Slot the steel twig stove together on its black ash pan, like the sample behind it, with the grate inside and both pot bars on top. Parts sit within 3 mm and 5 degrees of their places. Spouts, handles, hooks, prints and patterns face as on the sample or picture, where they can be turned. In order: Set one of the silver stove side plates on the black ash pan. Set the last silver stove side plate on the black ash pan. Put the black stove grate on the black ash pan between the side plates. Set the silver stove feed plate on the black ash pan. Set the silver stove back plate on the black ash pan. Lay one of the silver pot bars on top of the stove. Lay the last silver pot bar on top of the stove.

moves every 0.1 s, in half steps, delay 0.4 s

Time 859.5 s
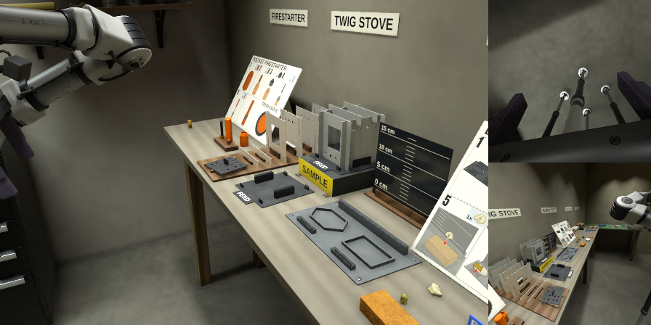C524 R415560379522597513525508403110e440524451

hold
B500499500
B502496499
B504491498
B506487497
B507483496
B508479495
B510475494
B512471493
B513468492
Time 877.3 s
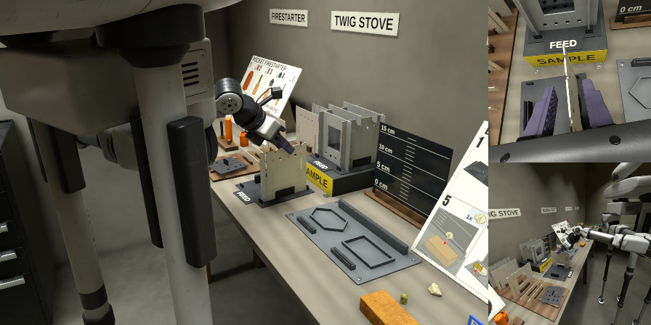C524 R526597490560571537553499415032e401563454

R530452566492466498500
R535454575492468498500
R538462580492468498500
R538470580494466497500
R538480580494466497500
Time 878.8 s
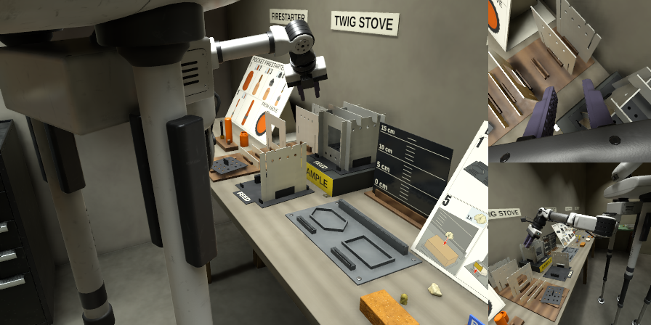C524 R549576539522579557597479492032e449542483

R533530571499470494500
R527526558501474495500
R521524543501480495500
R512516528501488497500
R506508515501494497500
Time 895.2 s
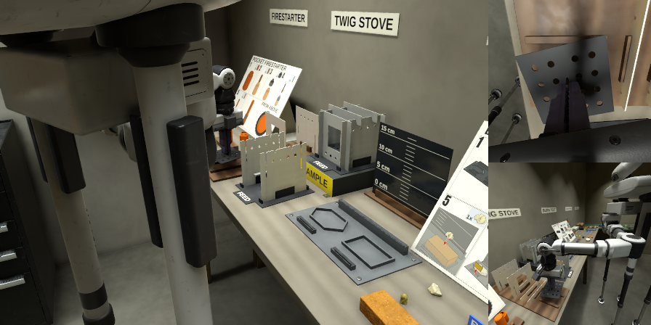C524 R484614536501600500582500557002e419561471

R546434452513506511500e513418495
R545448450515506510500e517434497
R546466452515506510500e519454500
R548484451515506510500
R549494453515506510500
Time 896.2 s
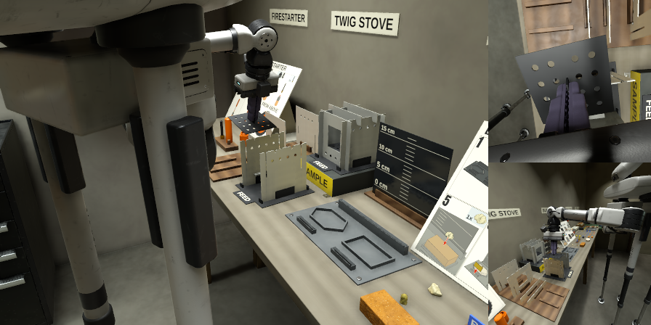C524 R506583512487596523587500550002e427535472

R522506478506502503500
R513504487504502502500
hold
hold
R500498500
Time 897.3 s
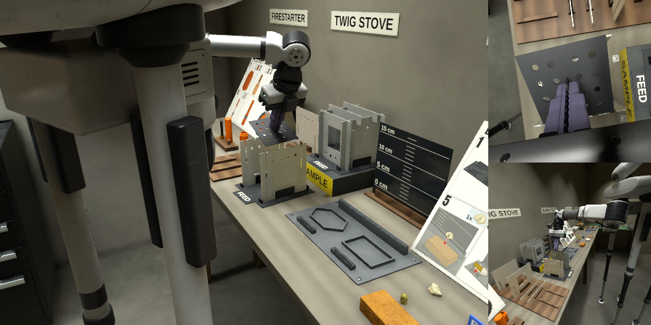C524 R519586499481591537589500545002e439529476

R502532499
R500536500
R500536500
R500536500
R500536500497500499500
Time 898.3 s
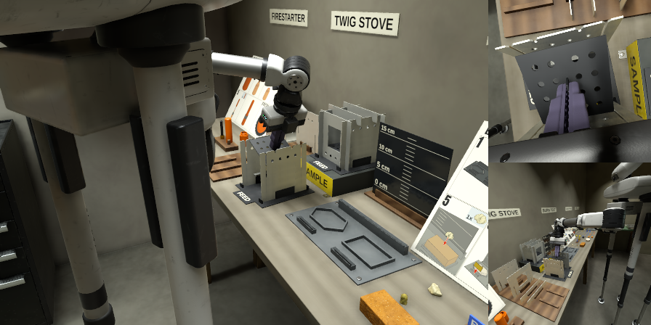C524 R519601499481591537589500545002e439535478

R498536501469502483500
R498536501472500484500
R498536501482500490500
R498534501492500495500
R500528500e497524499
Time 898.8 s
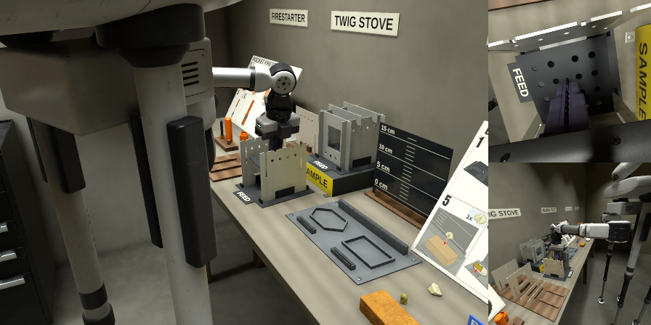C524 R518610500494599512589500546002e433546478

R500522500500500500500
R500514500
R500508500
hold
hold
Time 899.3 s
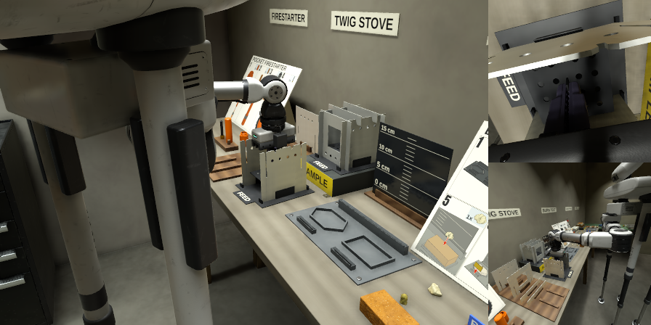C524 R518620500500600501589499546002e430556477

hold
hold
R500502500500500500524
hold
hold
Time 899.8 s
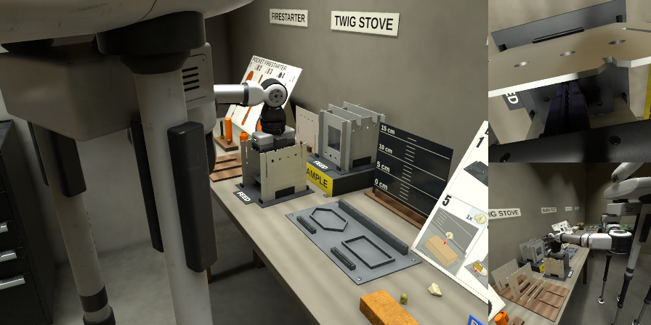C524 R518621500500600501589500546002e430558477

hold
hold
hold
hold
hold
R500494500
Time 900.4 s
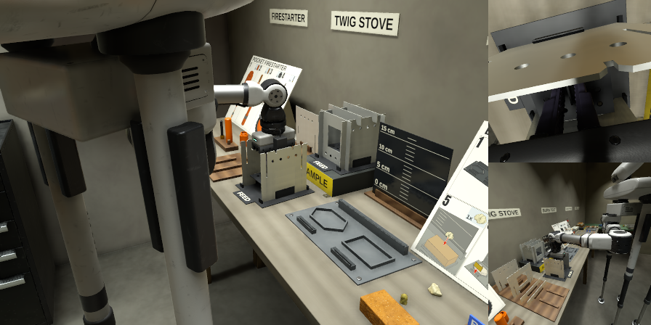C524 R518621500500600500589500546022e430558477

R500486500
R500472500501500502500
R500460500
R499448503506500503500
R499438505512502505500
R499432514517502509500
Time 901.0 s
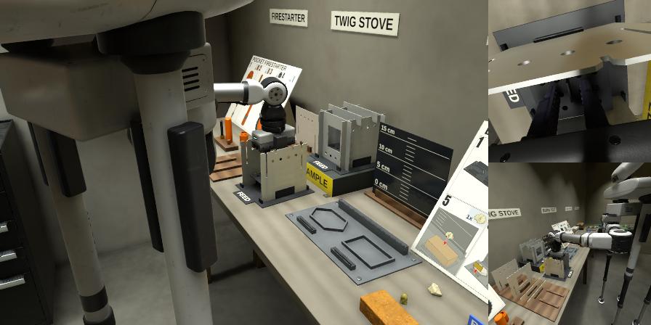C524 R518619500500600501589500546026e430557477

R501432525521502511500
R503432540524502514500
R506434553526502512500
R506440566526504512500
R508452577526504512500
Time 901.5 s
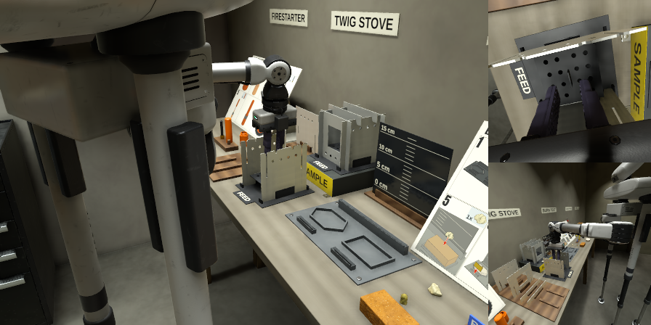C524 R518604502495599511589500545026e431547477

R510466580527502514500
R510478580527502514500
R509490578526504512500
R509496578528504511500
R510500580528504511500
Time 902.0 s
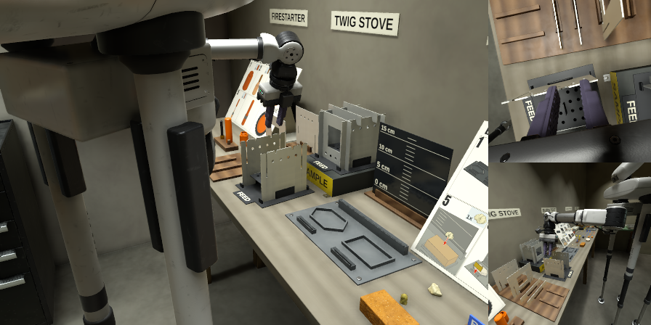C524 R520588518485593533591500542026e439534477

R512504579528502511500
R511510577527502510500
R511514573524504509500
R508514560519504509500
R507514547516502507500
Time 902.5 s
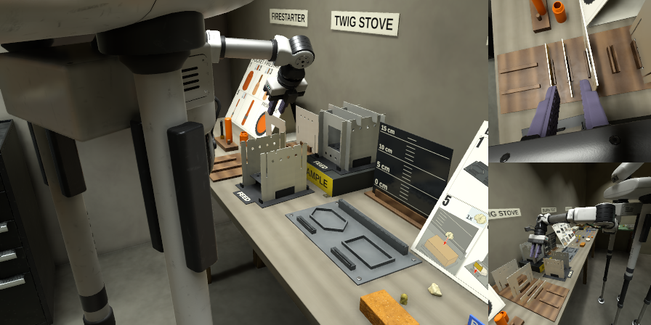C524 R523586539476580555592500540026e449531479

R504512530
R503508517504500500500
hold
hold
hold
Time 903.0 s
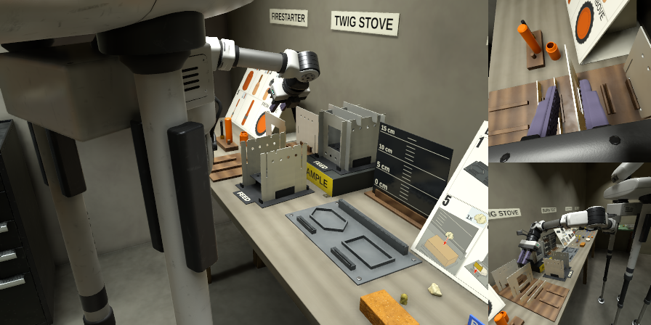C524 R525589555471567569592500539026e458534482

R498506504501500502500
R495514508
R495528512
R493538516500502500500
R493538516
R493534516
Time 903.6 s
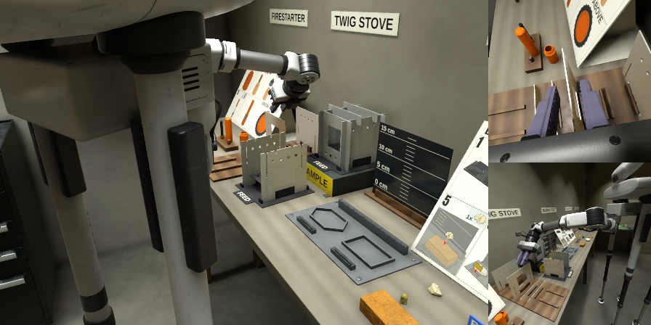C524 R525590557471566570592500539026e459535483

R497524511
R499514505
R498506501
hold
hold
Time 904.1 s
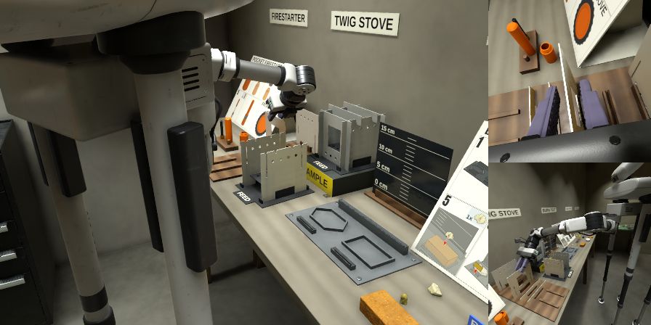C524 R523598561471565570592500538026e459540484

R500500500500500500474
hold
hold
hold
hold
hold
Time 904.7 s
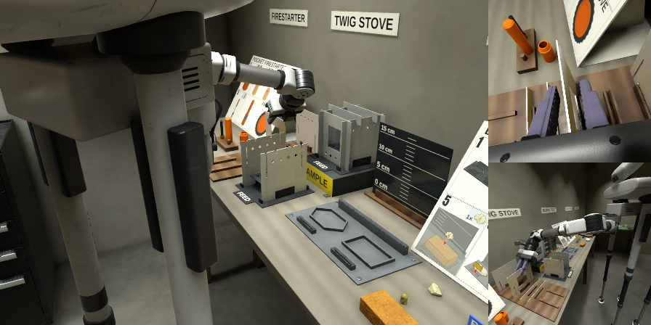C524 R523600562471565570592500538026e459541484

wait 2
R500492500
R500484500
R500466500
R500450500
R501432497e498460492
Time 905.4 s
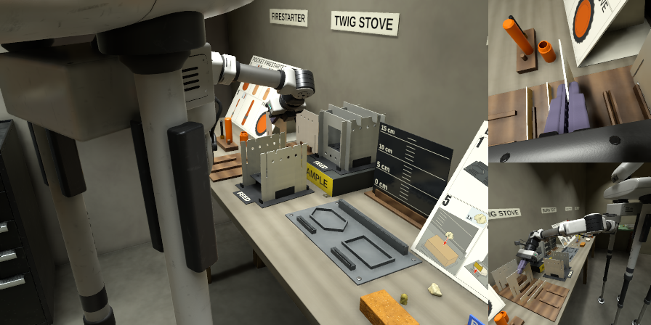C524 R523600562471565570592500538002e459541484

R499424494
R497418483
R492418470500498500500e478480490
R487416454e470480488
R480422440500496500500
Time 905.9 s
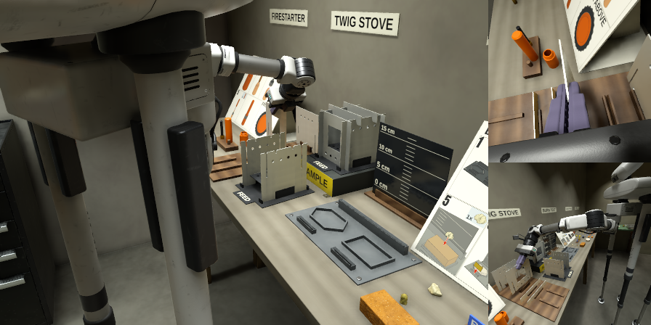C524 R523591561471566570592500538002e459536483

R478428427501494502500e467470480
R477436418500492500500e465484484
R475454415500492500500e465486484
R474466413500492500500
R473482411
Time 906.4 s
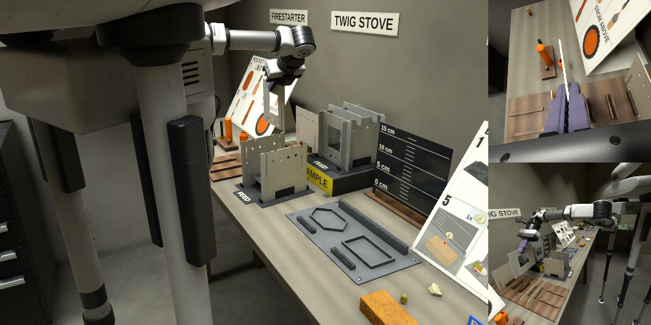C524 R520569552471566569592500539002e452527479

R474494413500496500500
R474504413e472478477
R476508412e477476477
R476512412500498500500
R476518417
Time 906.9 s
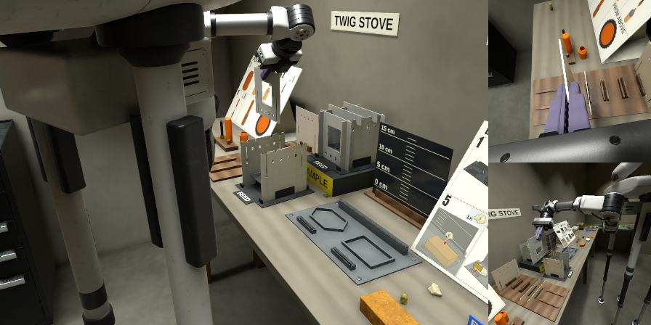C524 R514558529467566568590500544002e443522474

R479520429
R484518442
R488514460
R493508476
R497504488
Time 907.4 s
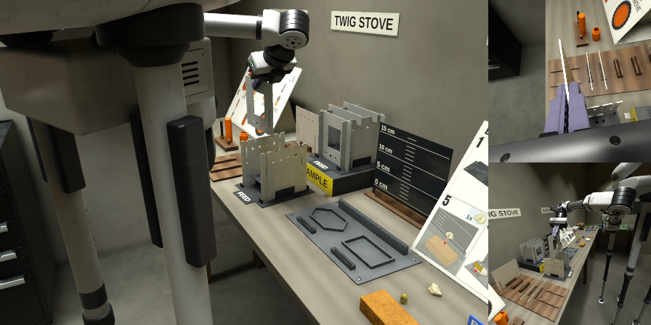C524 R507560507466565568589500545002e436518469

hold
hold
hold
R502504499
R501510497
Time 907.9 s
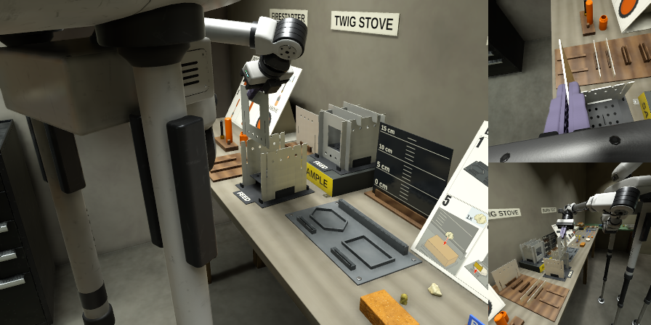C524 R504563497466565567589500545002e434518468

R501522497
R501534497
R502542499
R500544500
R499544498
R499544498
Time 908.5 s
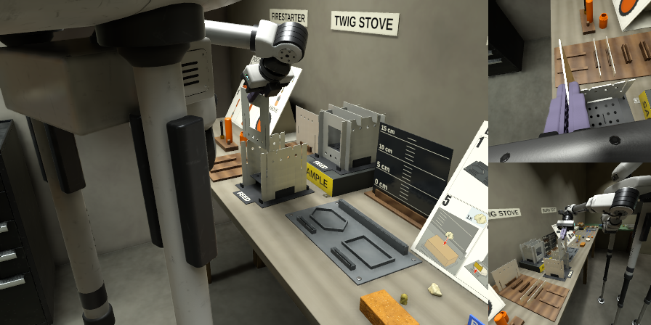C524 R504566497466565568589500545002e435519469

R502544499498500501500
R500544500
R500544500
R499544498
R501544497
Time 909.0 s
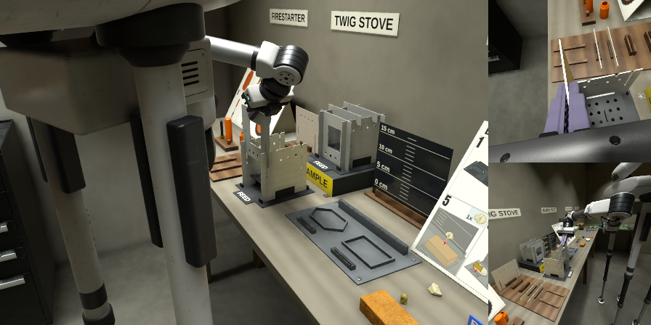C524 R504578497466565568589500546002e436523472

R500544500
R500544500
R500542500
R501536497
R499528498
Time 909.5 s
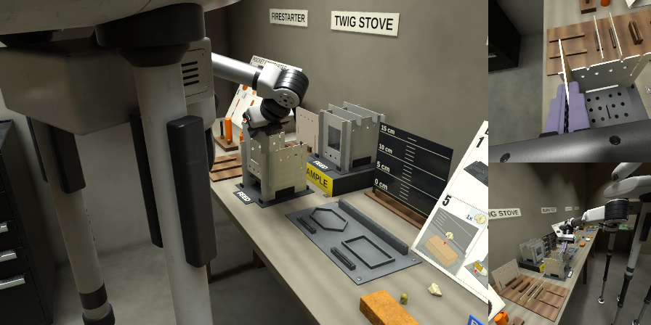C524 R504590497465565567589500546002e439528475

R500518500e511504503
R500510500e509490499
Re508488498
hold
R500500500500500500500
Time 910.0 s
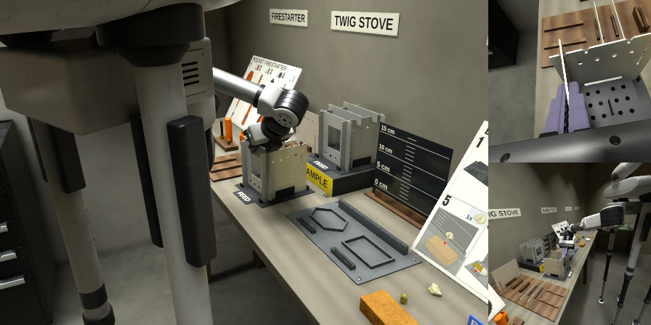C524 R504600497465565567589500546002e441534478

hold
R500502500500500500524
hold
hold
hold
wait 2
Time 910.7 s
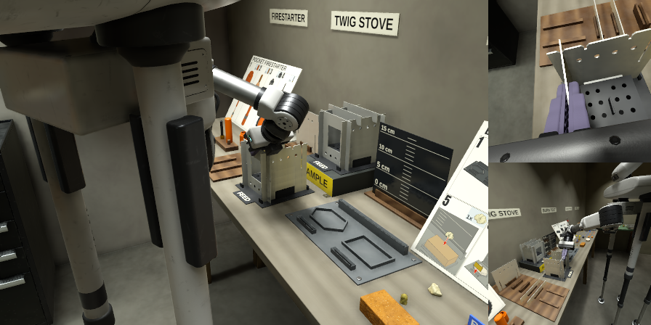C524 R504602497465565567589500546002e442532478

hold
hold
R500494500
R500486500
R500474500
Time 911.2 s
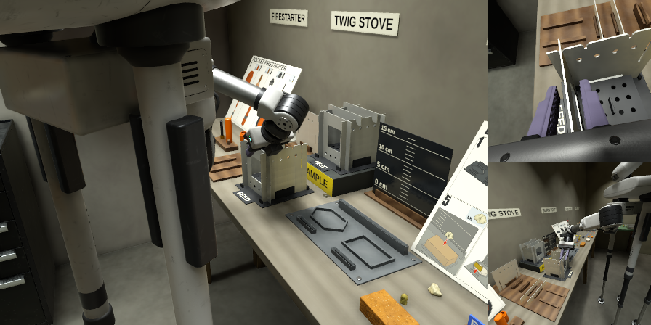C524 R504602497465565567589500546026e442532478

R500464500499502498500
R500452500496504498500
R503444501496506498500
R506440506495506499500
R511442514495506499500
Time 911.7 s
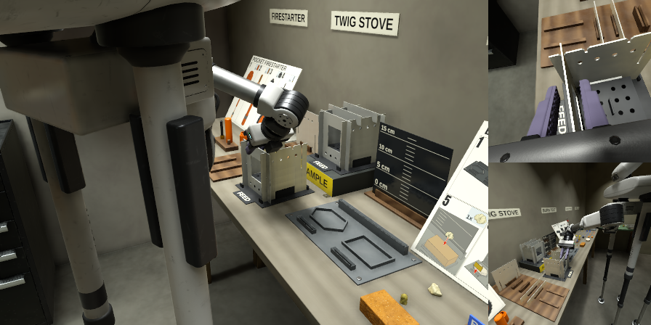C524 R504599497465565567589500546026e441531477

R521446532496506498500
R533450548496504498500
R545462569496504498500
R555474581
R556488587
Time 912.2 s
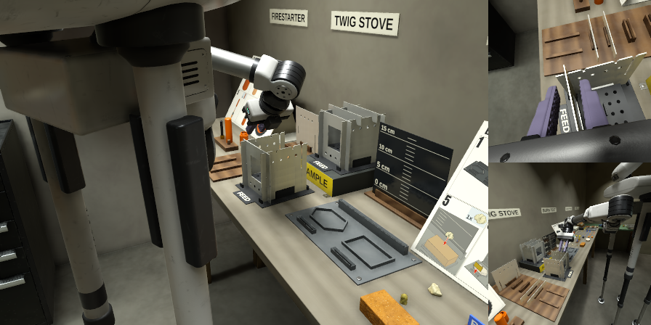C524 R506585498470569566591500541026e436524472

R560496590
R560506590
R560514590
R558522591
R558528591
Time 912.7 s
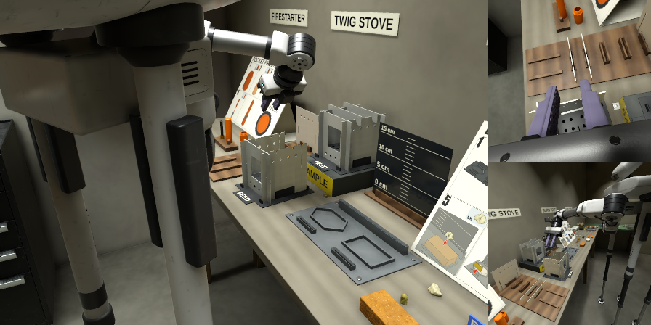C524 R518576516473571565592500539026e443523475

R558530591
R560532590
R560532590
R558532586
R551528574
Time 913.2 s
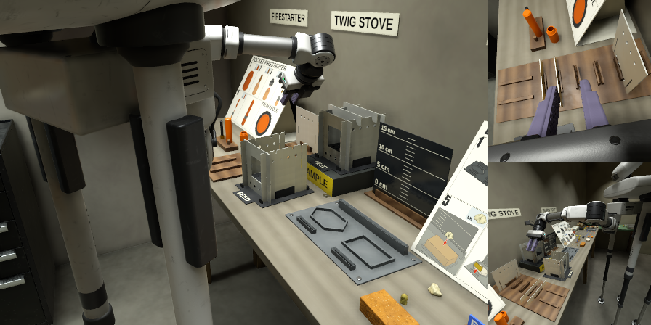C524 R534579540473571564592500539026e461529482

R540524560
R526518540
R516512523
hold
R502502503
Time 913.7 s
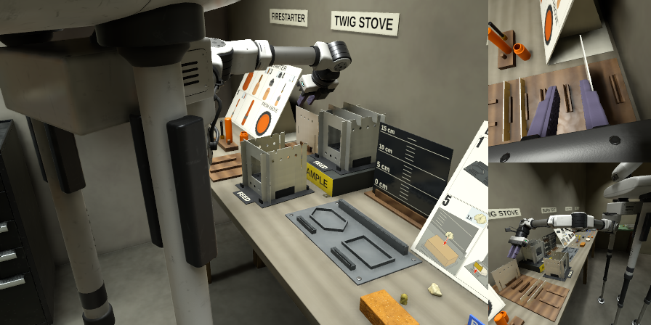C524 R549587562473572564592500539026e483540484

hold
hold
R499506503
R500514507
R496528514
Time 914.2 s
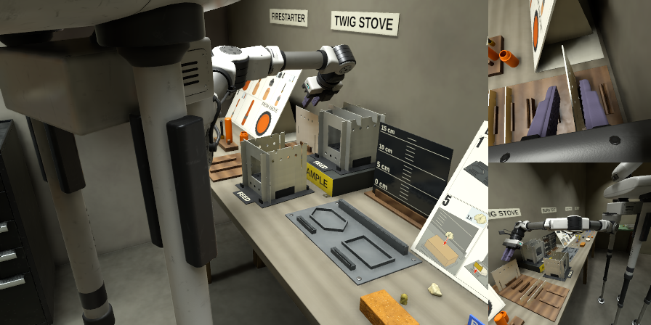C524 R552590568473571565592500539026e490544484

R493540516
R493540516
R495534512
R496524509
R497514506
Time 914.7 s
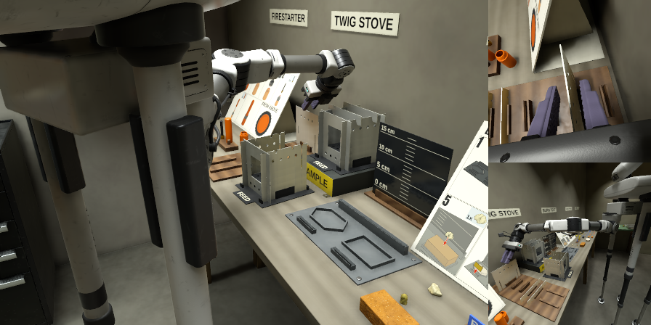C524 R552594570473571565592500539026e491545484

R499506503
hold
hold
R500500500500500500474
hold
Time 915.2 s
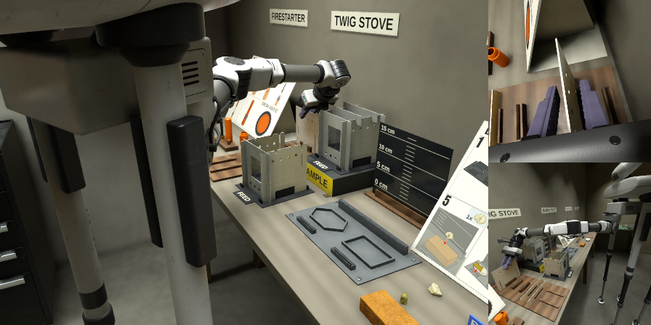C524 R551601573473571565592500539026e491550484

hold
hold
hold
hold
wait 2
R500492500
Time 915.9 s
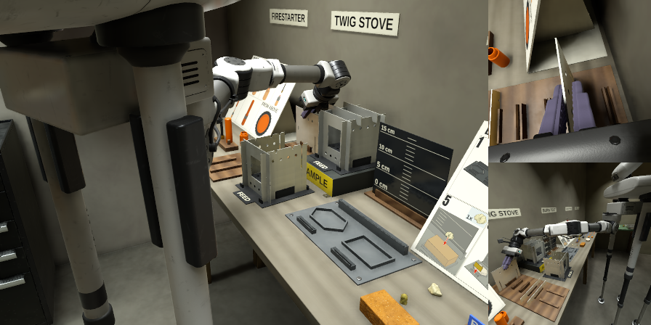C524 R551601573473571565592500539003e491550484

R500482500
R500460500
R500442500
R500422500
R500412496
R498402489
R493402481
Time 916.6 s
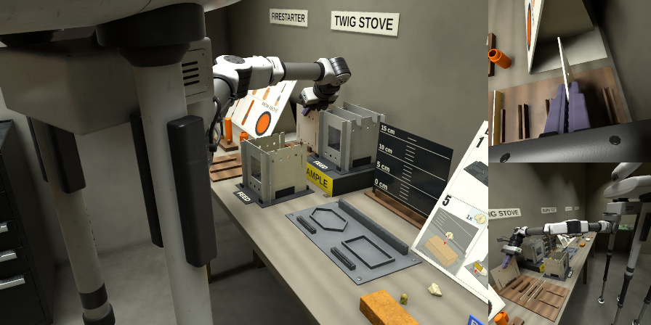C524 R551597573473571565592500539002e491548484

R488404468
R485406455
R482410446
R478414439
R477424434
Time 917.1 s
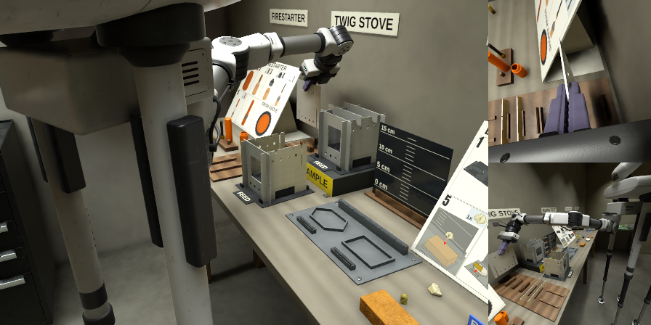C524 R550575570473571565592500539002e490537482

R478434432
R477452430e456480493
R477470430e455496499
R475494431500498500500
R477508430500496500500
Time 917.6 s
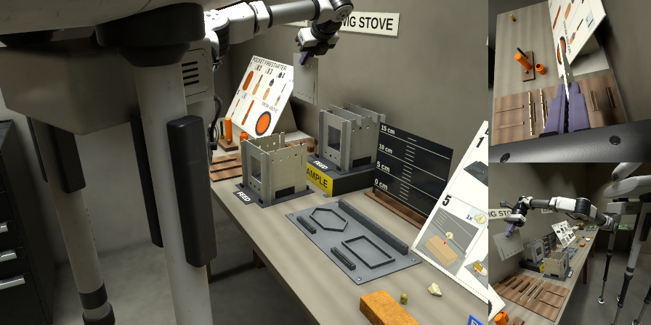C524 R545552556474571565592499538002e479522479

R476522428500494500500
R476532428498494501500
R476540428498494501500
R476546428500492500500
R477548430500492500500e477500497
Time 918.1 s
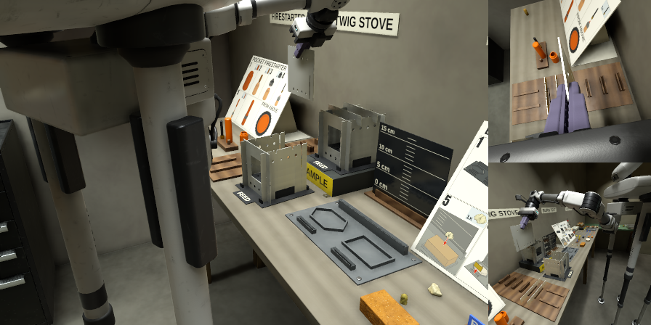C524 R539545538473571565592499539002e468518477

R477546434e479498496
R481540444e483502499
R485532455
R492522470
R495514484500498500500
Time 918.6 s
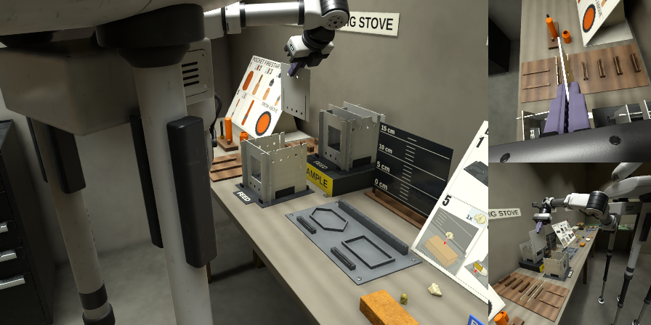C524 R533556519469571564590500544002e460519477

hold
hold
R499498498
hold
hold
